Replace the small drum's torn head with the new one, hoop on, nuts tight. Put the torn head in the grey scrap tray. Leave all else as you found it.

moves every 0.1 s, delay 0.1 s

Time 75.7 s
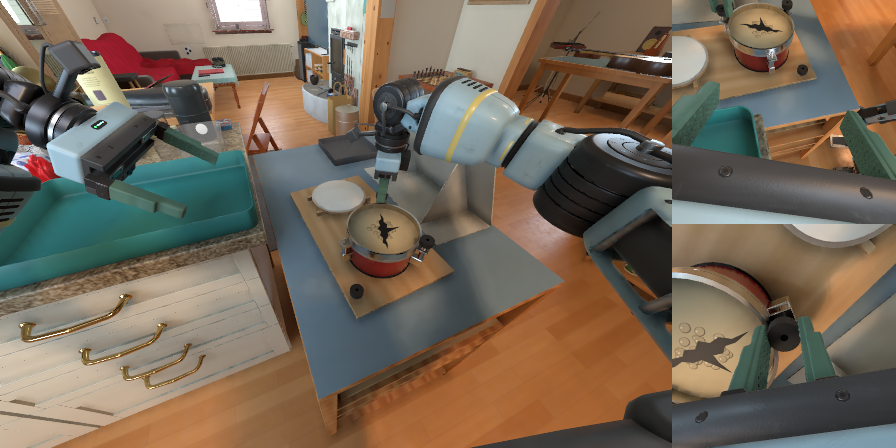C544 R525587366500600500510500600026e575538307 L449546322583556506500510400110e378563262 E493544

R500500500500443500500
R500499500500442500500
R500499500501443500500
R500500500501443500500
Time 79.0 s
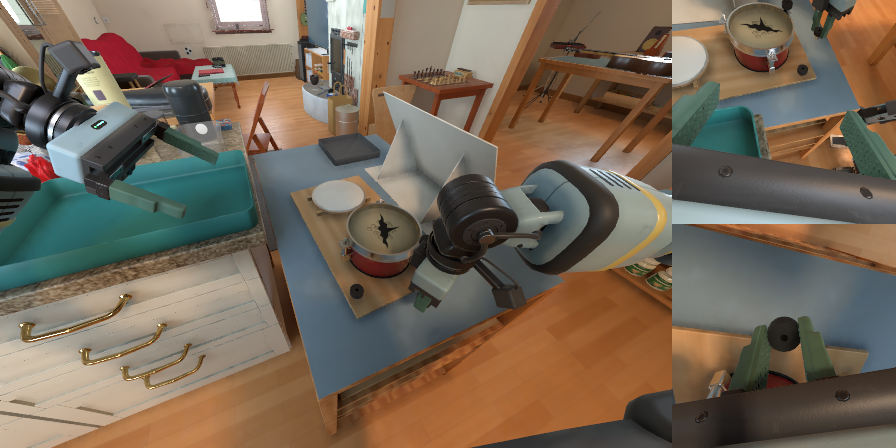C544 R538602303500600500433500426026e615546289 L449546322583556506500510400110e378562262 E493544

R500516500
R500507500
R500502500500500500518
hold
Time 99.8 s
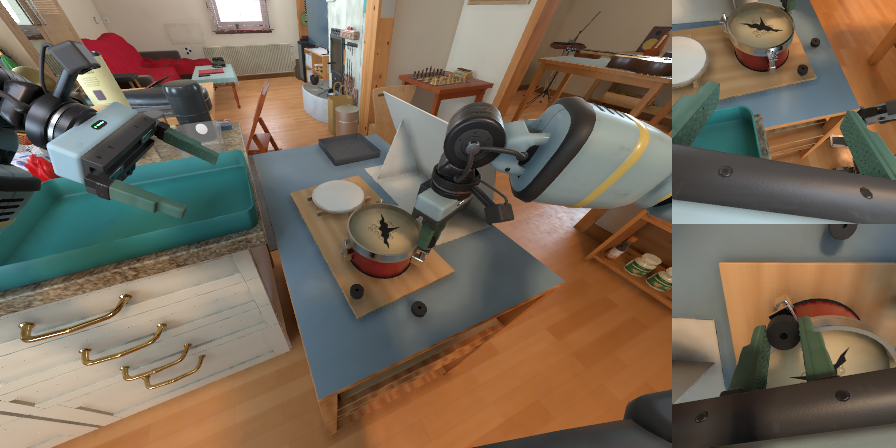C544 R543587329500600500430500429028e612537291 L449546322583556506500510400110e379562262 E493544

hold
hold
hold
R500500500500524500500
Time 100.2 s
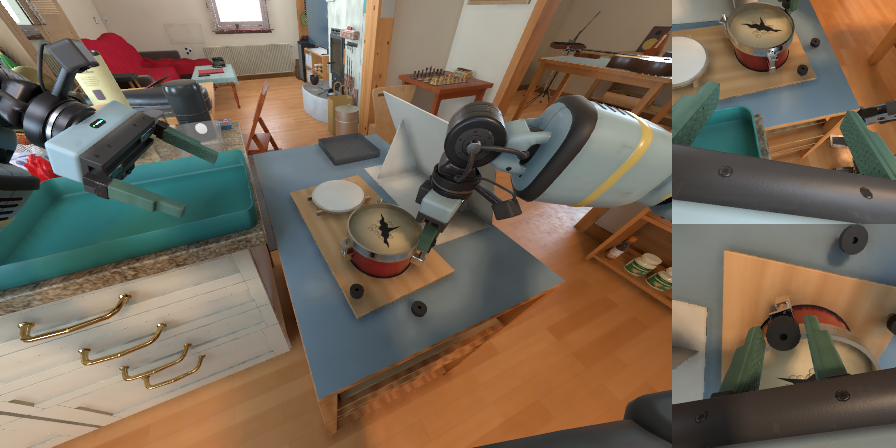C544 R543587329500600500437500422037e612537291 L449545322583556506500510400110e379562262 E493544

R500500500500549500500
R500500500500557500500
R500500500500557501500e499495500
R500500500500557501500
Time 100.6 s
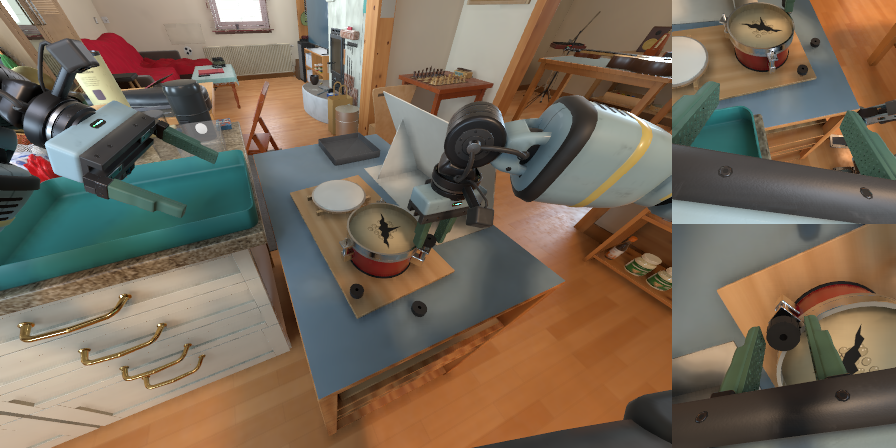C544 R543587329500600500402500480037e612537291 L449545322583556506500510400110e379562262 E493544

R500499500500557500500
R500500500499557500500
R499500501499557500500
R500500500500557500500e500496500
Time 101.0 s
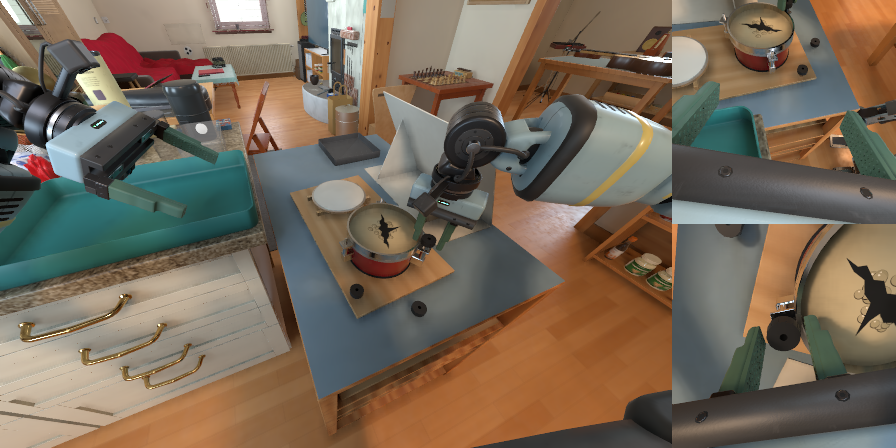C544 R543587329500600500422500563037e612536291 L449545322583556506500510400110e379562262 E493544

R500500500500557500500
R500499500500557500500
R500500500500557500500e501496499
R500501500500557500500
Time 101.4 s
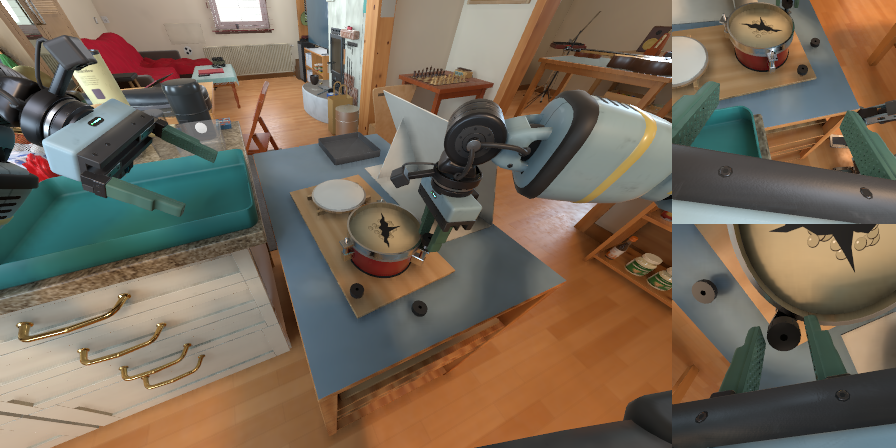C544 R543586328500600500498500600037e611534291 L449545322583556506500510400110e379562262 E493544

R500500500500558500500
R500500500500558500500
R500499500500557500500e500496500
R500500500500557500500
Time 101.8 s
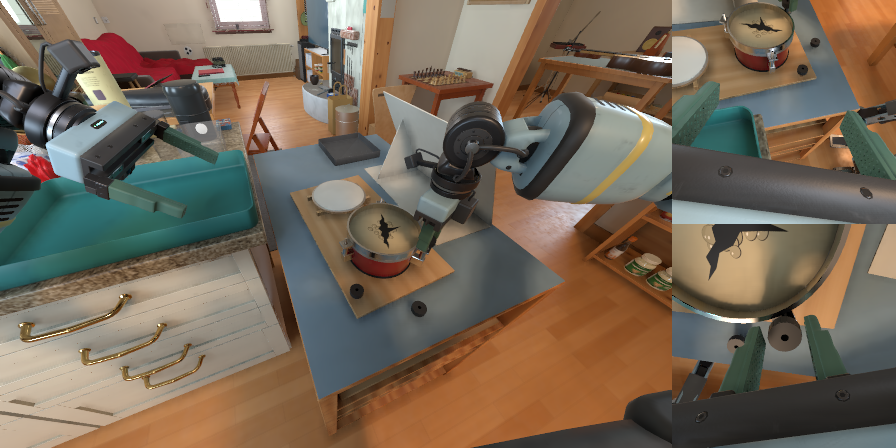C544 R543587329500600500576500565037e611534291 L449546322583556506500510400110e379562262 E493544

R499500500500557500500
R499501500499557500500e499497500 Le499500500
R500500500500557500500
R500499500500557500500
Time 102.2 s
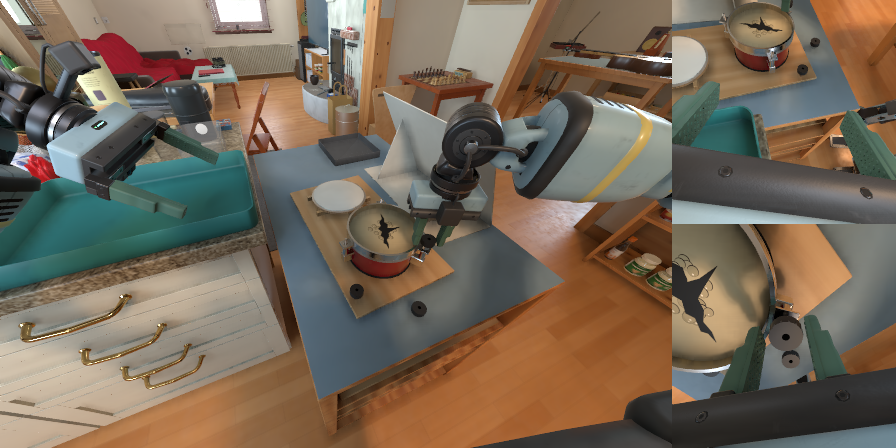C544 R543587329500600499599500483037e611533291 L449546322583556506500510400110e378562262 E493544

R500500500500558500500e500495499
R500501500499558500500
R500500500499557500500
R500499500500557500500
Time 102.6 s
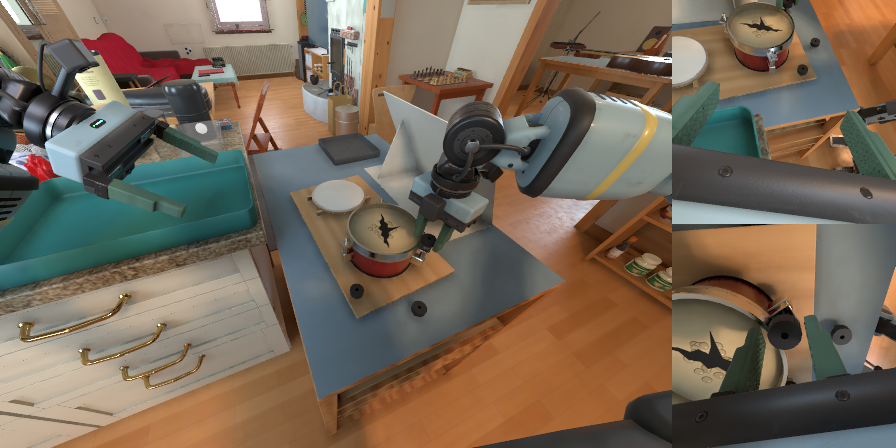C544 R543587329500600499550500413037e611531291 L449545322583556506500510400110e378562262 E493544

R500500500500553500463
R500500500500533500500
hold
Re499497500
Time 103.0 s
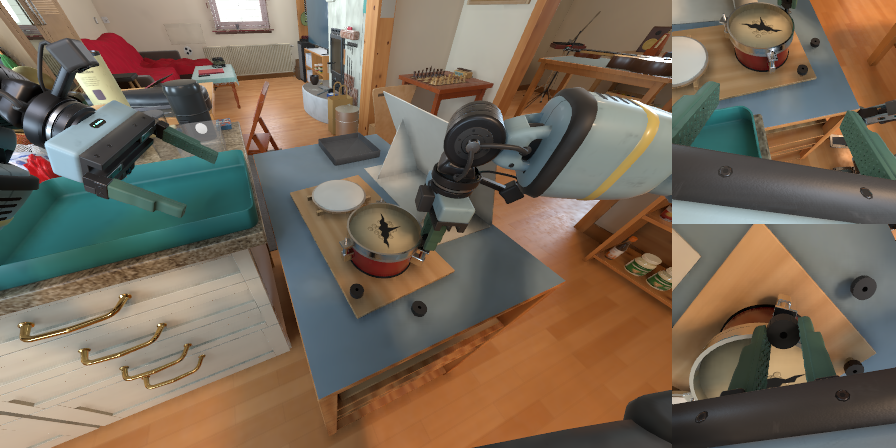C544 R543587329500600500491500400026e611531291 L449545322583556506500510400110e378562262 E493544

R500500500500496500500
R500500500500476500500
R500500500500454500500
R500500500500445500500e500500500
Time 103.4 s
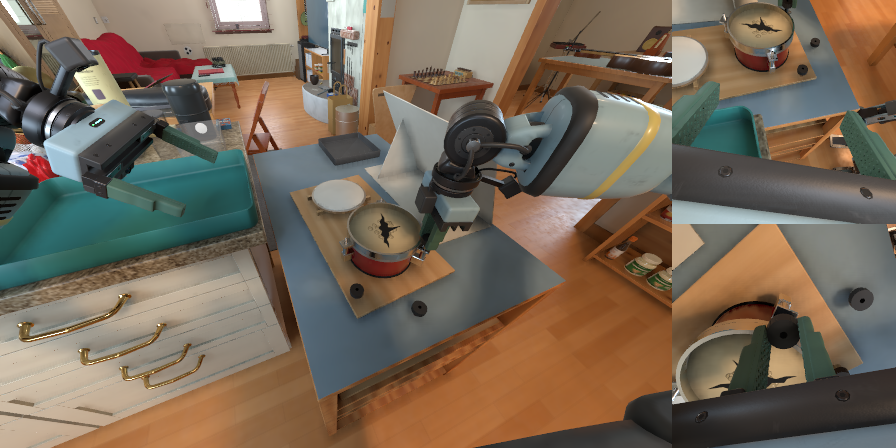C544 R543587328500600500516500401026e611530291 L449545322583556506500510400110e378562262 E493544

R500500500500443500500
R500500501501443500500
R500500501501443500500
R499500501501442500500e500500500
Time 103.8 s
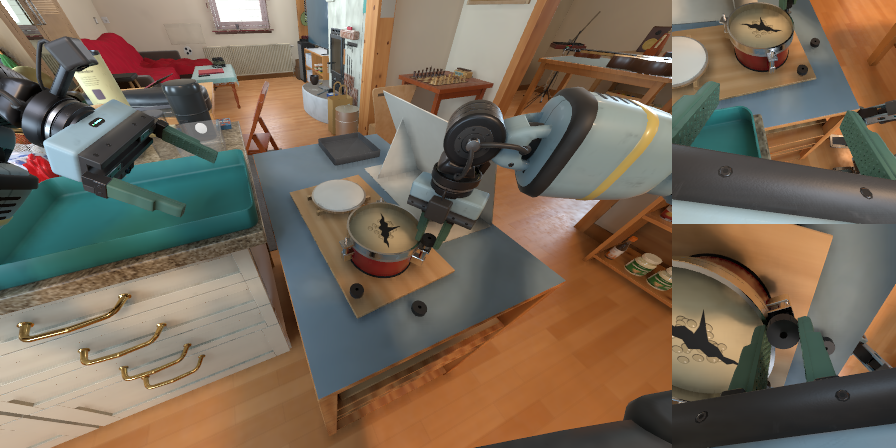C544 R543586328500600499586499449026e611531291 L449545322583556506500510400110e378562262 E493544

R499500501501443501500
R499500502501443501500
R498500502501442501500
R498500502501442501500e501503500
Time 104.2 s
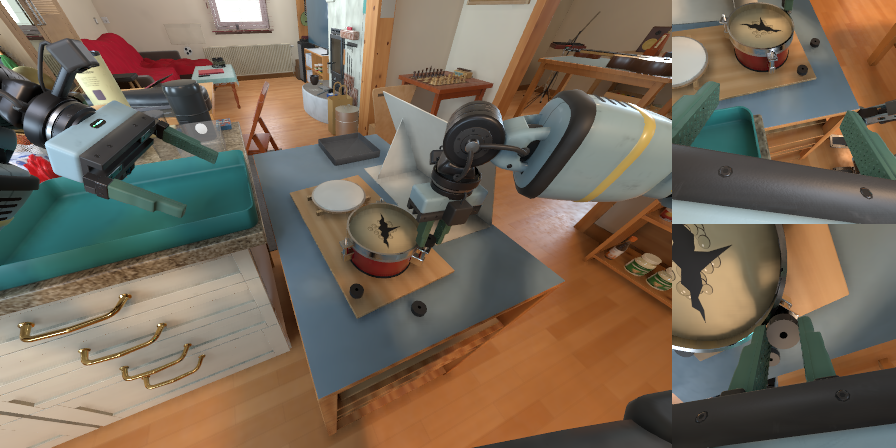C544 R544587328501600499594499533026e611533291 L449545322583556506500510400110e378562262 E493544

R498500501501442501500
R498500501500443501500
R497500501500443501500e499501501
R497500501500443501500
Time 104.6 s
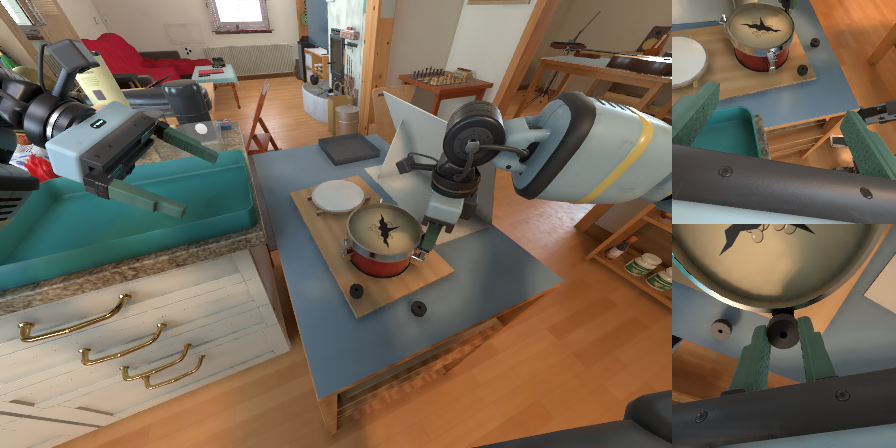C544 R544587329501600500535500594026e611534291 L449545322583556506500510400110e378562262 E493544

R497500500500443501500
R498500500500443501500e502501499
R498500500500442501500
R498500500500442501500
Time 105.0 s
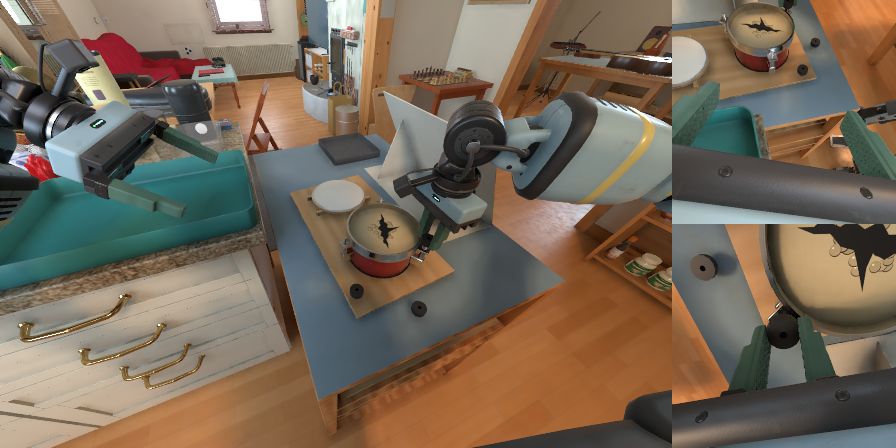C544 R544587329501600501451500587026e611535291 L449545322583556506500510400110e378562262 E493544

R498500500500442501500e500501500
R498500500500443501500
R498500499500443500500
R499500499500443500500
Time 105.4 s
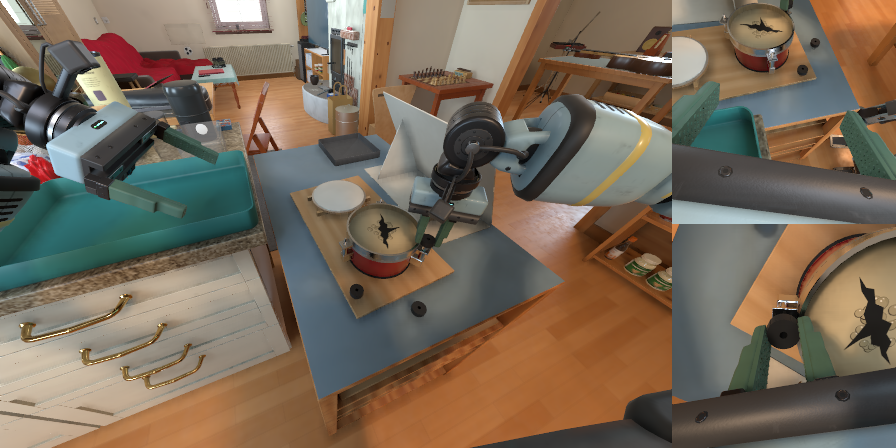C544 R543587329500600501402500518026e611536292 L449546322583556506500510400110e378562262 E493544

R499500499500442500500e500500500
R500500499500442500500
R500500499500447500511
R500500500500467500500
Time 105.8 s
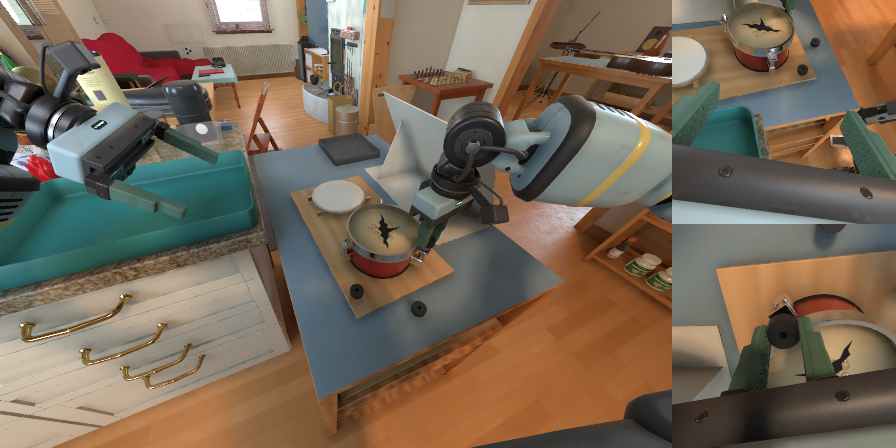C544 R543587329500600500430500429034e611537292 L449546322583556506500510400110e378562262 E493544

R500500500500489500500
hold
hold
hold
R500500500500524500500
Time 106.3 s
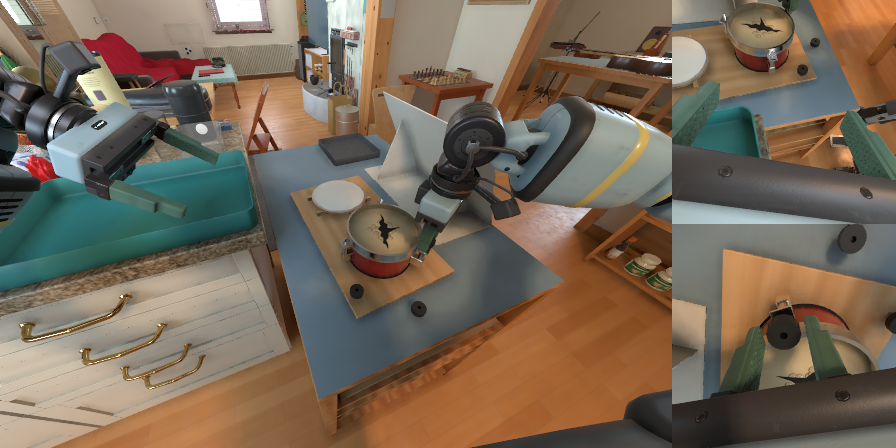C544 R543587329500600500437500422037e611538292 L449546322583556506500510400110e378562262 E493544

R500500500500549500500e501495499
R500500500500557500500
R501499500499557500500
R501500500499557501500
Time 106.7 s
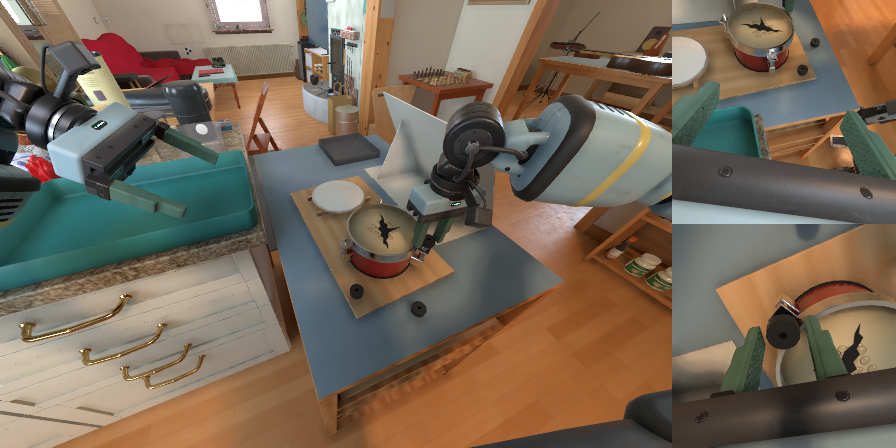C544 R543587329500600500402500480037e611536292 L449546322583556506500510400110e378562262 E493544

R500500500500558500500e500498500
R500500500500558500500
R500500500500557500500
R500500500500557500500e500497500
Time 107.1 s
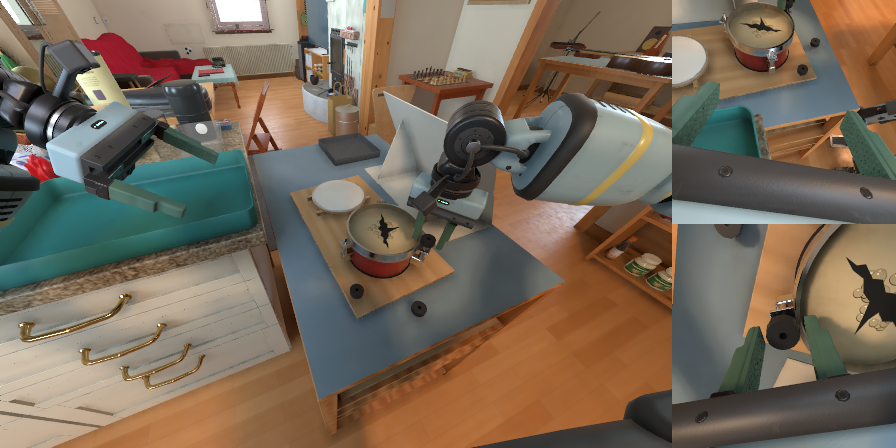C544 R543587329500600500429500571037e612536292 L449546322583556506500510400110e378562262 E493544

R500500500500557500500
R500500500500557500500
R500500500500557500500e500495500
R500500500500558500500
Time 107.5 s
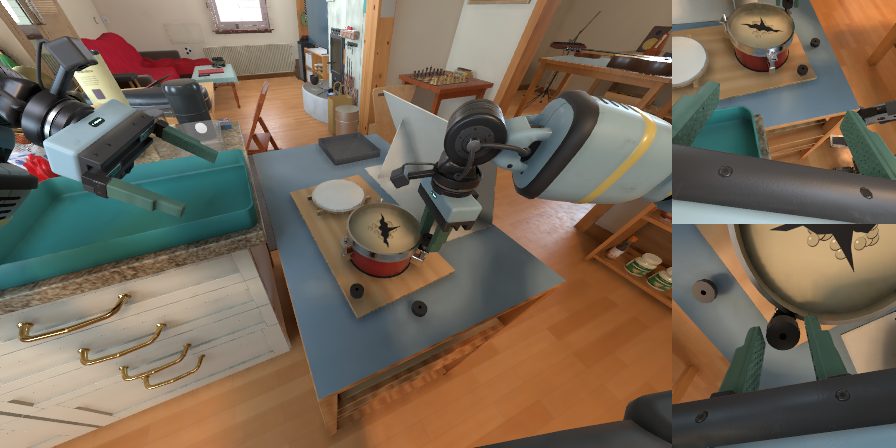C544 R543586328501600500498500600037e611535291 L449545322583556506500510400110e378562262 E493544

R500499500500557500500
R500500500500557500500
R500500500500557500500e500498500
R500500500500557500500
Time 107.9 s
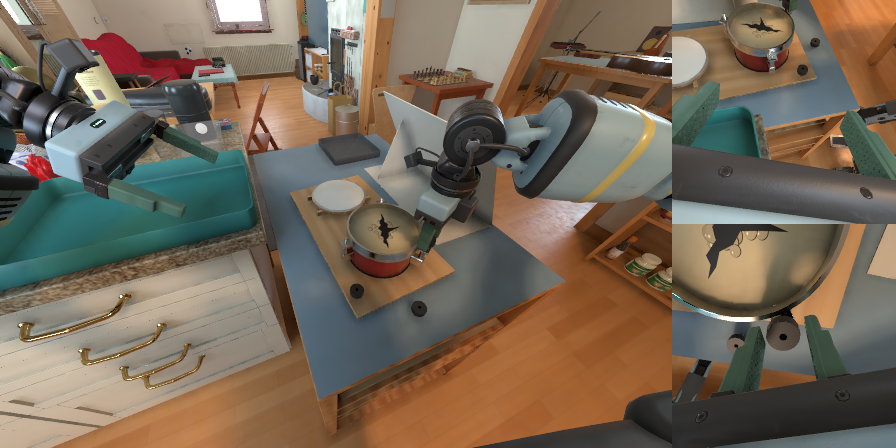C544 R543586329501600500576499565037e611534291 L449545322583556506500510400110e378562262 E493544

R500500500500558500500e500495499 Le500500500
R500501500500558500500
R500500500500557500500
R500500500500557501500
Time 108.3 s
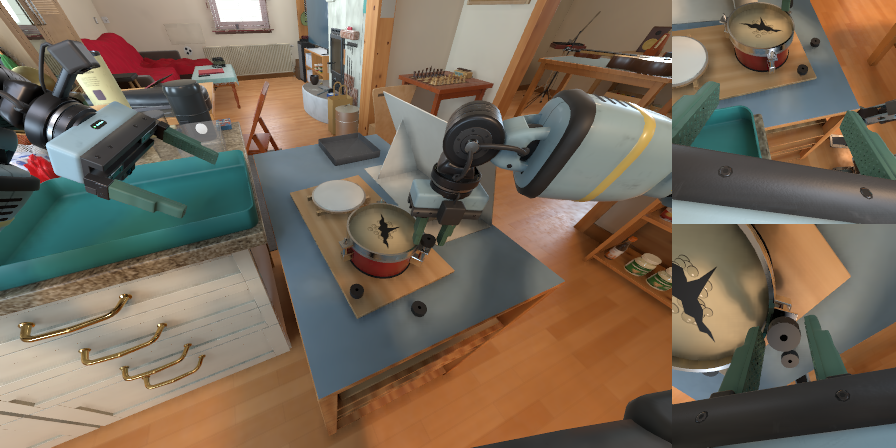C544 R543587329501600500599499483037e611532291 L449546322583556506500510400110e378562262 E493544

R500500500500557501500e500496499
R500500500499557500500
R500500500499557500500
R500500500500557500500e500495499
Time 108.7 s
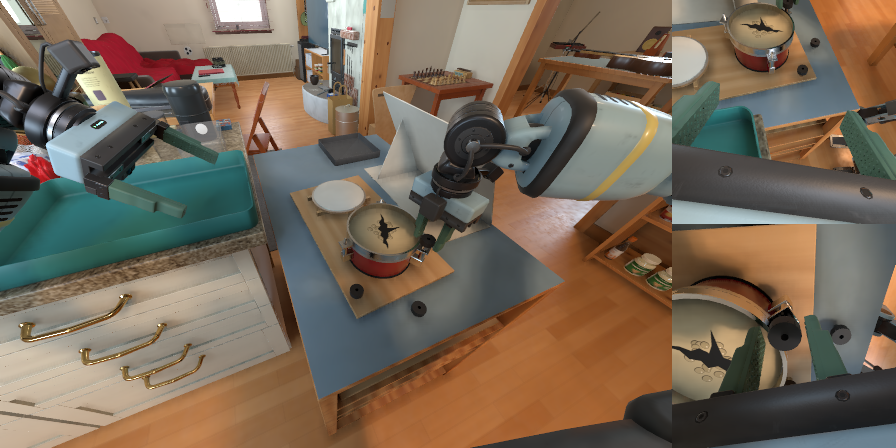C544 R543587329500600500550500413037e611532291 L449546322583556506500510400110e378562262 E493544

R500500500500553500463
R500500500499533500500
hold
R500500501500502500500
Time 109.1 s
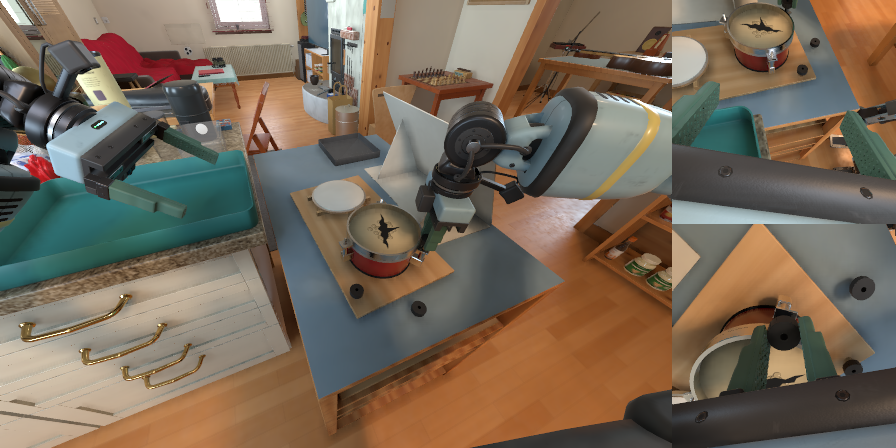C544 R543587329500600500491500400027e611530291 L449546322583556506500510400110e378562262 E493544

R500500501500496500500
R500500501500475500500
R500500501500454500500
R500500501500444500500e500500500
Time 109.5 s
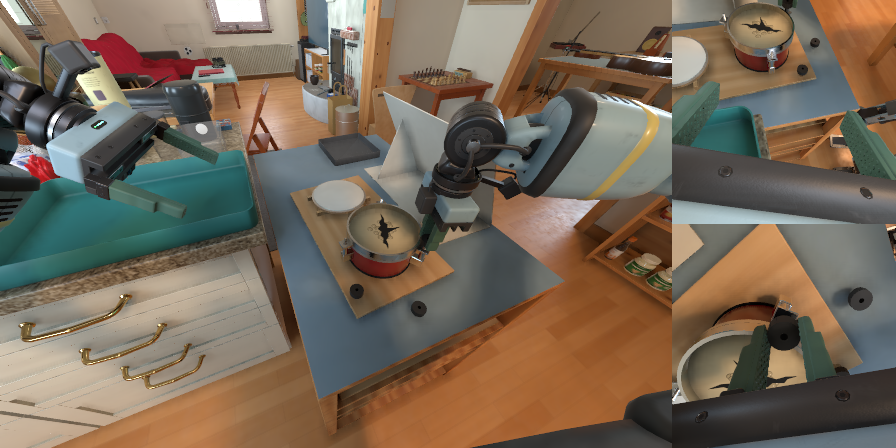C544 R543587329500600499516500401027e611531291 L449546322583556506500510400110e378562262 E493544

R500500501501442500500
R500500501501442500500
R501500501501442500500
R501500501501443500500e500501500
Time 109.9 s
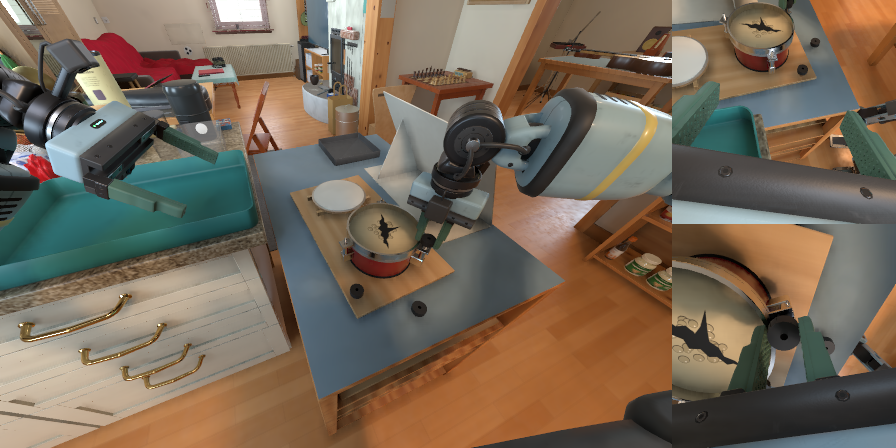C544 R543587328500600499586499449027e611532291 L449545322583556506500510400110e378562262 E493544

R500500501501443500500
R500500501501443500500
R500500501501443501500
R501500501501443501500e501502500
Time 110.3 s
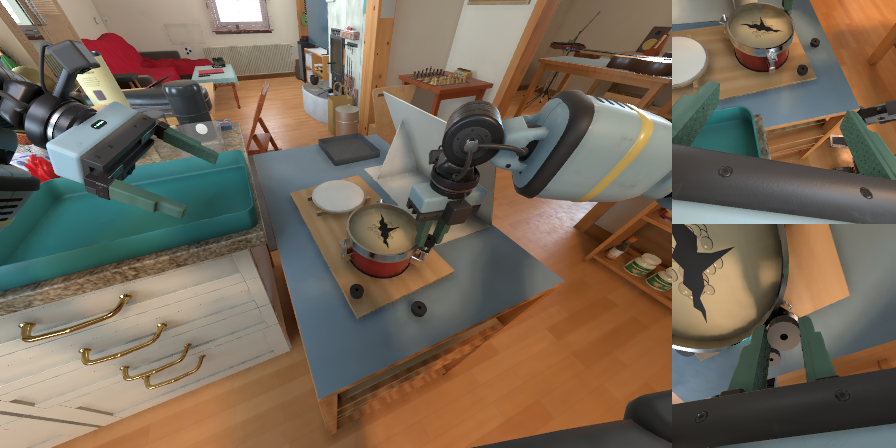C544 R543587329501600499594499533027e611533292 L449546322583556506500510400110e378562262 E493544

R501500501501443500500
R501500501500443500500
R500500500500443500500e501499500
R500500500501443501500
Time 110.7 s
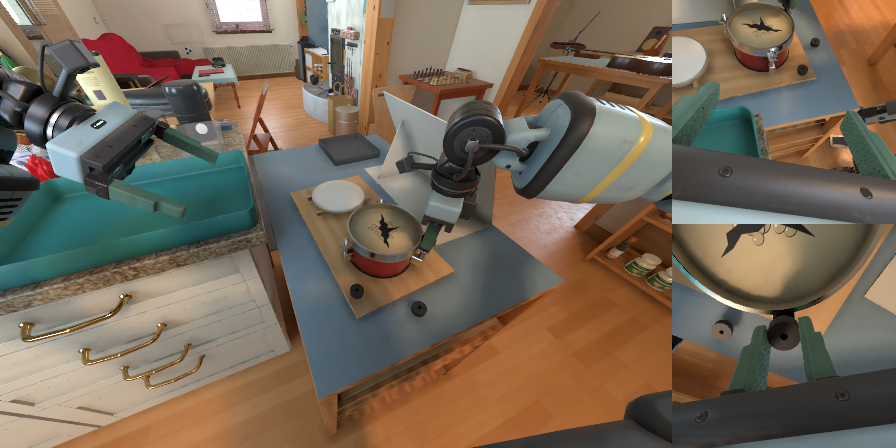C544 R543587329501600500535500594027e611535292 L449545322583556506500510400110e378562262 E493544

R500500500500442501500
R500500500500442500500
R500500500500443500500e500499500
R500500500500443500500
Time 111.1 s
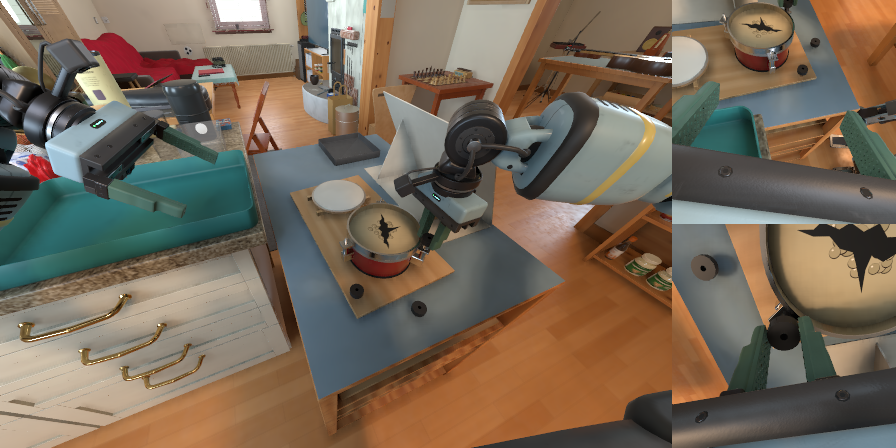C544 R543587329500600500450500587027e612535291 L449545322583556506500510400110e378562262 E493544

R500500500501443500500
R500500500500443500500
R500499500500443500500
R500500500500443500500e500499500
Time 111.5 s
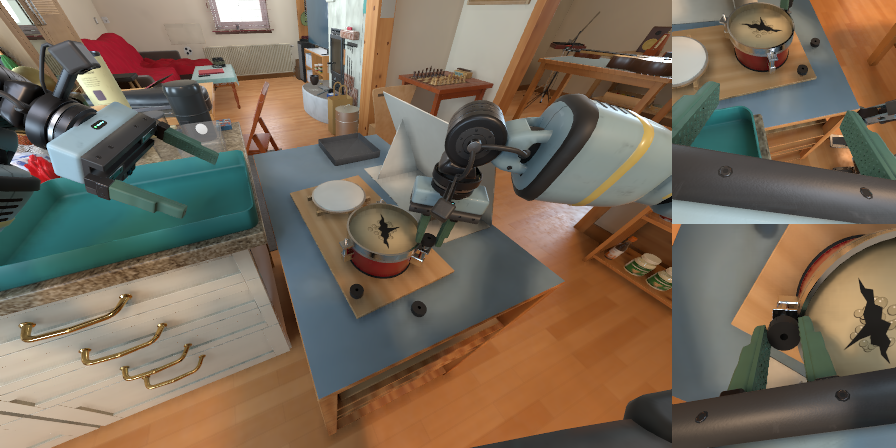C544 R543587329500600500401500517027e612536291 L449546322583556506500510400110e378562262 E493544

R500500500500443500500
R500500500500443500500
R500500500501446500500
R500498500501467500500
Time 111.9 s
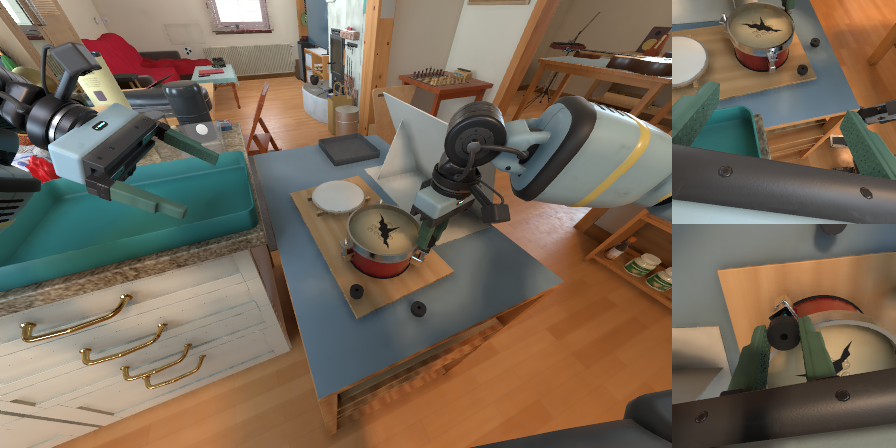C544 R543587329499600500430500429027e612538291 L449546322583556506500510400110e378562262 E493544

R500497500500489500500
hold
R500499500
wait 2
R500490499
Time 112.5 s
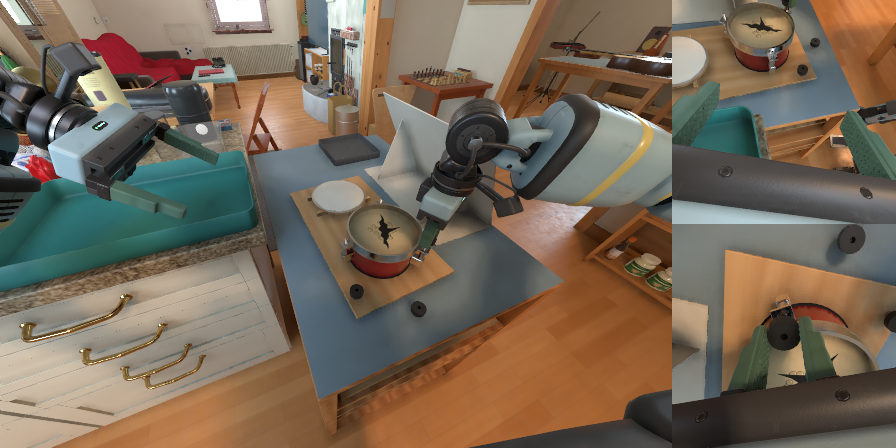C544 R543586329499600500437500422027e612538292 L449546322583556506500510400110e378562262 E493544

R499483495e501489499
R493495483500504500500
R488513471500508499500
R495527468500511499500
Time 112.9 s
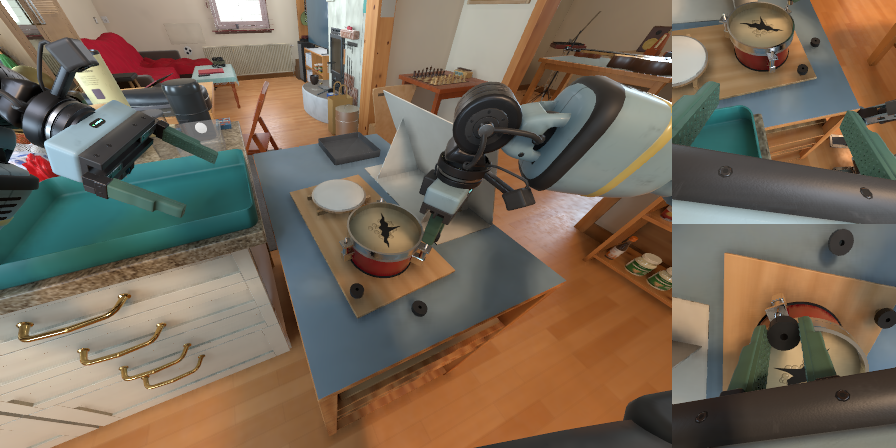C544 R542581325499600500435500424027e612534291 L449545322583556506500510400110e378562262 E493544

R507536469499512500500
R522538478499512501500
R532535488500511500500
R529532495500508500500
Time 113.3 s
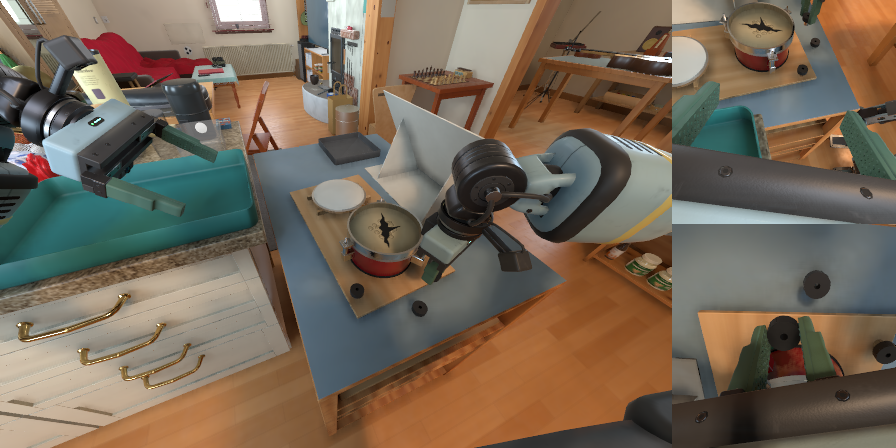C544 R545595312500600500423500436027e618541286 L449545322583556506500510400110e378562262 E493544

R520528499500505500500e514507485
R510520500
R503512501
R500506500
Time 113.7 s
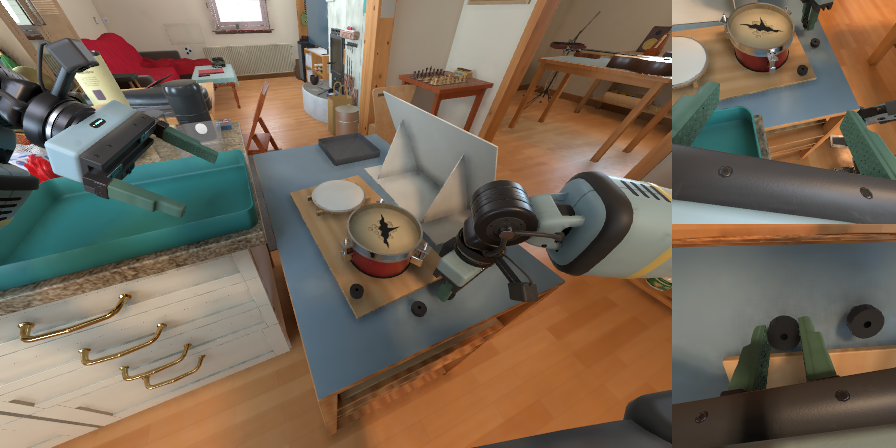C544 R554608311500600500418500443027e625545280 L449545322583556506500510400110e378562262 E493544

R500502500500500500517
hold
R500500500
hold
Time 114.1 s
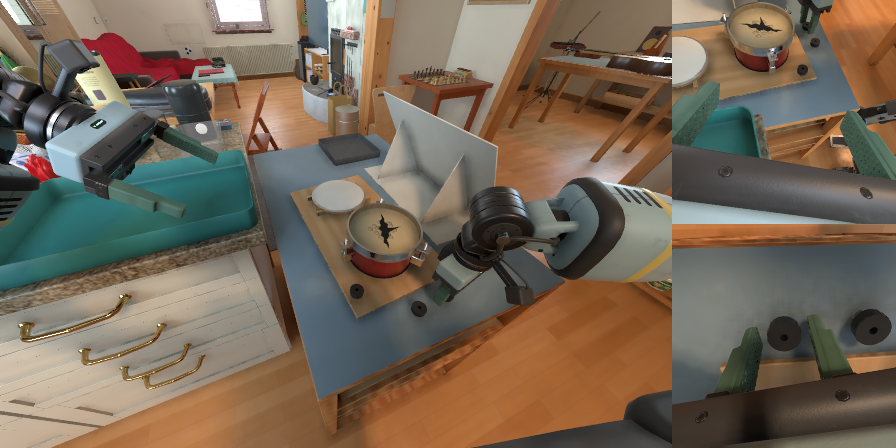C544 R555610311500600500418500443044e625546280 L449545322583556506500510400110e378562262 E493544

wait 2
R500485500
R500470500
R500461501
R499458502500501500484
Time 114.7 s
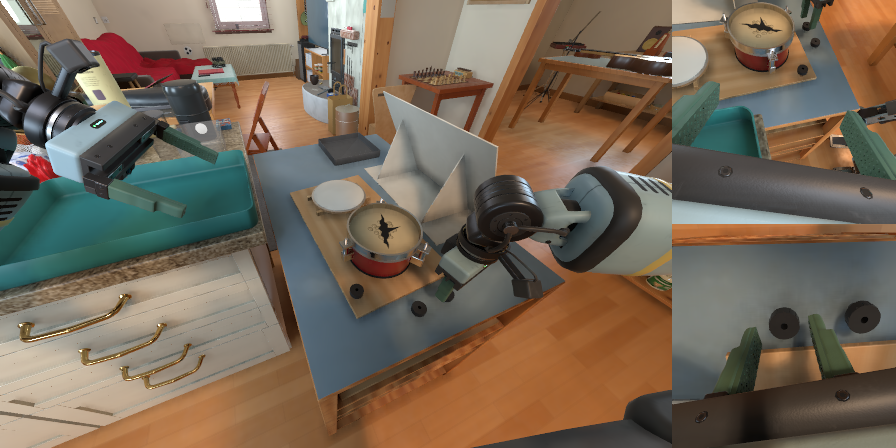C544 R555603311500600500418500443044e625544279 L449545322583556506500510400110e378562262 E493544

R497461507502507501500
R495469513504516502500e497487503
R495480517507532506500e501490498
R495489518510546510500e504496494
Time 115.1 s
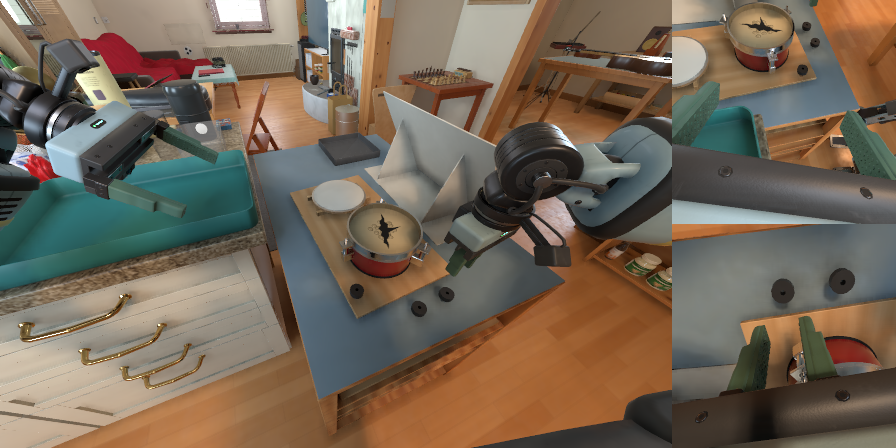C544 R553587315499600503411500454028e624538280 L449545322583556506500510400110e378562262 E493544

R495494518510551513500e507501492
R494496519509551516500e504502494
R493497521507551519500
R492498523506550522500
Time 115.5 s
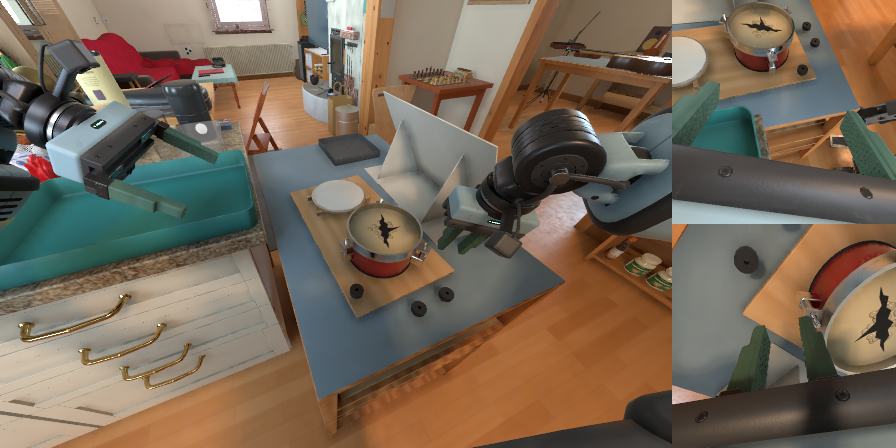C544 R551583323489597523404484525028e627537277 L449545322583556506500510400110e378562262 E493544

R493498524505549524500
R494499523504548526500
R493498522503545528500
R493498522502543530500e504508496
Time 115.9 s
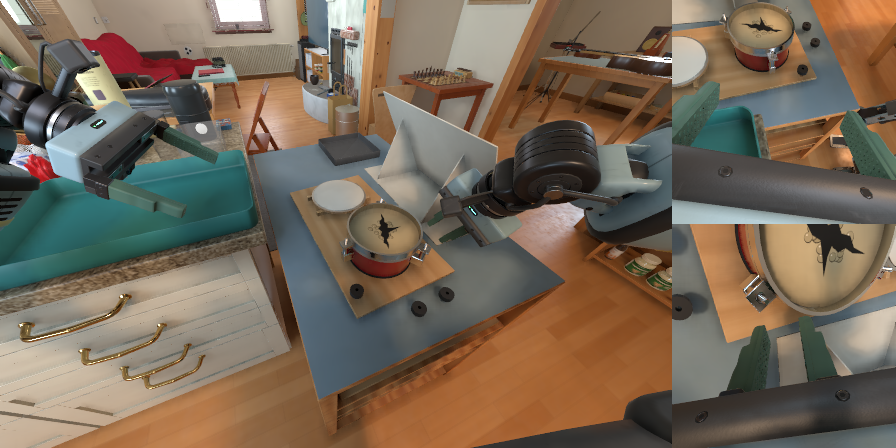C544 R547582333480589542458454578028e628541276 L449545322583556506500510400110e378562262 E493544

R493498522501541533500e503508496
R493498522500539534500e501510498
R494497521499538536500e501512498
R494497521498536538500e501513498
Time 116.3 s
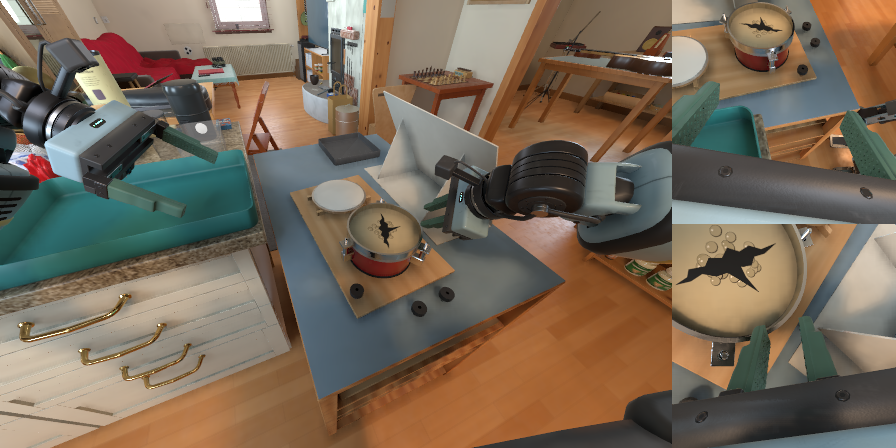C544 R544581343471576558535452580028e629545275 L449545322583556506500510400110e378562262 E493544

R495499520497531537500
R495499518497527534500
R496500512498518524500
R498500505499509512500
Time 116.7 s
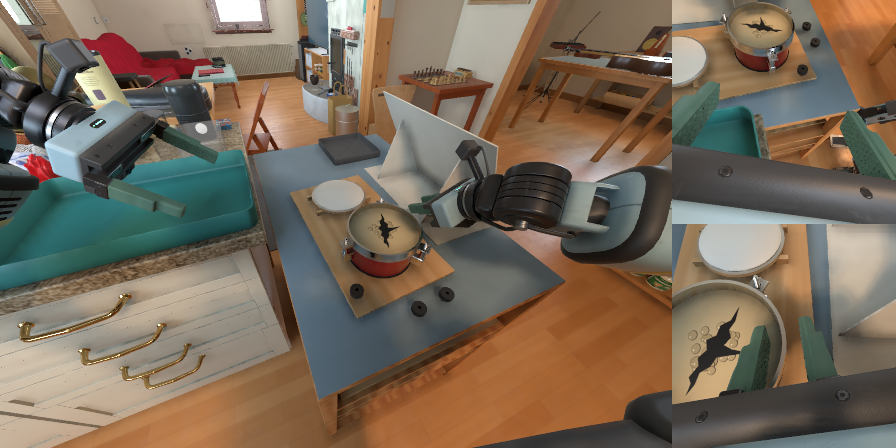C544 R542580352465561571585490551028e629551275 L449545322583556506500510400110e378562262 E493544

R499500502500504505500
hold
hold
R499511500500499499500
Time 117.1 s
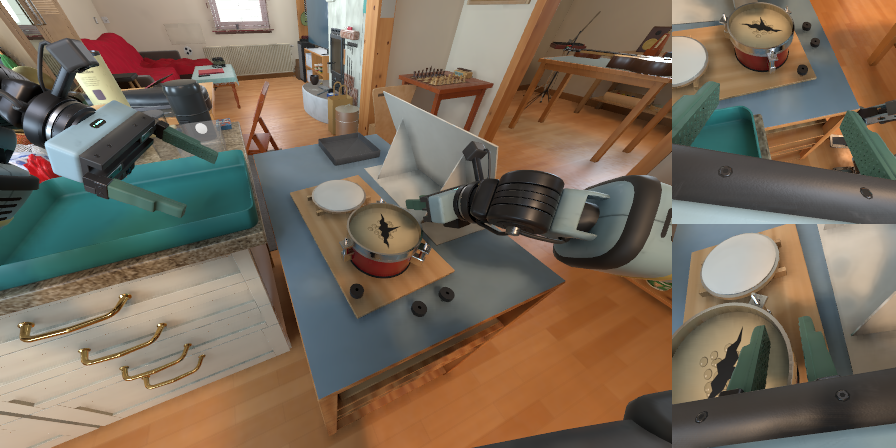C544 R541580353464557574590501543028e628553275 L449545322583556506500510400110e378562262 E493544

R498520501500498499500
R499521501
R500517500
R500509500
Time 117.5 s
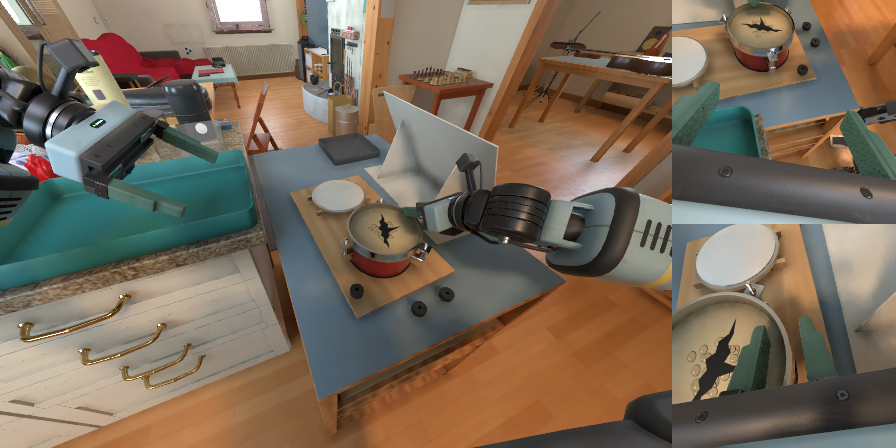C544 R540587353463558573589500545028e628555275 L449545322583556506500510400110e378562262 E493544

hold
R500500500
R500500500500500500472
hold
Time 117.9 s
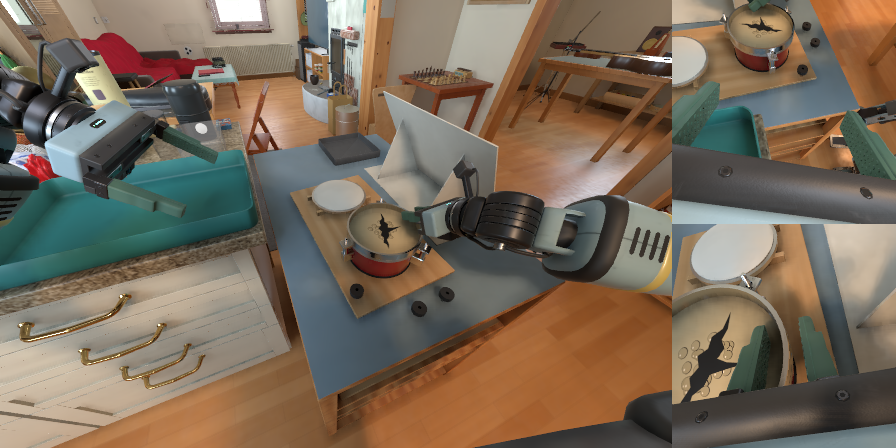C544 R540589353463558573589500545028e628557274 L449545322583556506500510400110e378562262 E493544

hold
hold
hold
R500500500500500500500
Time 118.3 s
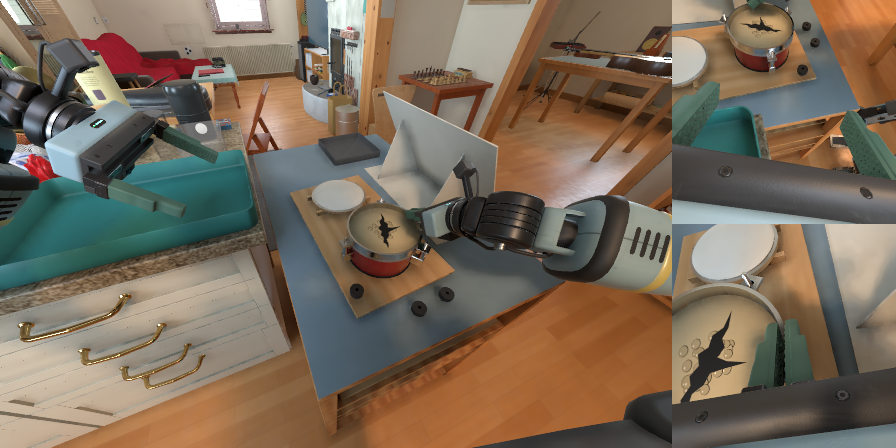C544 R540589353463558573589500546004e628556274 L449545322583556506500510400110e378562262 E493544

hold
hold
R500491500
R500481500e500490502
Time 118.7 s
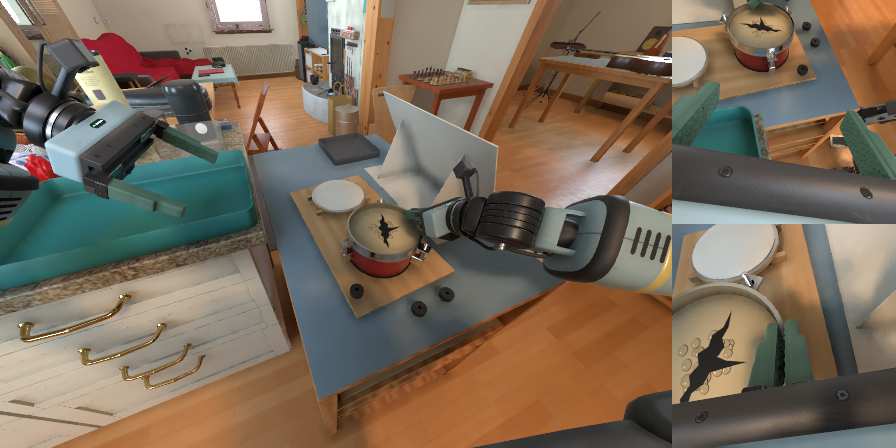C544 R540589353463558573589499546004e628556274 L449545322583556506500510400110e378562262 E493544

R500476500e500488502
R500479500e501491501
R500487500
hold
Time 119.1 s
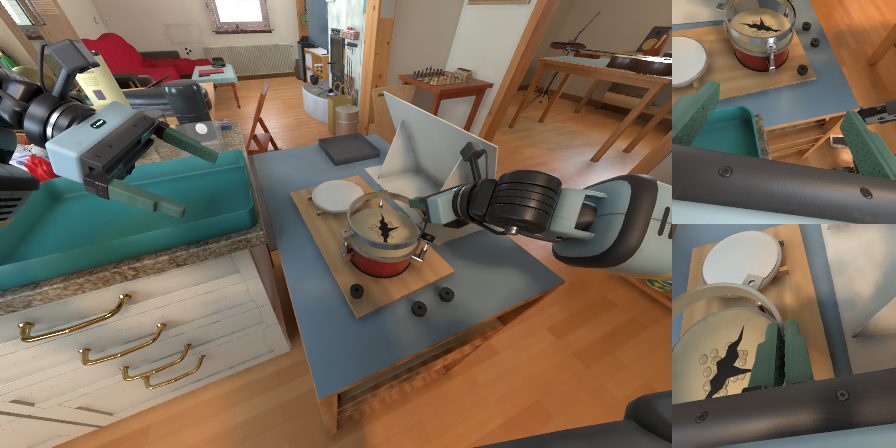C544 R540580353463558573589499545004e628552275 L449545322583556506500510400110e378562262 E493544

hold
hold
R515499489500503501500
R531499477499507501500
R542499471499508501500
